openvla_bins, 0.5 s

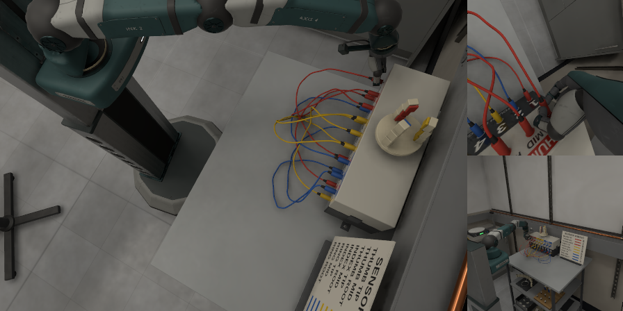R 397 -198 872, 25 80 55, 38 -60 70, 1, tips 19 36 106, 19 58 107, 7 46 62. Base. Camera 945, -13 -31 -94

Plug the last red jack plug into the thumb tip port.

131 129 127 128 128 128 1 129 129 128 128 128 130 128 128 128 128 128 128
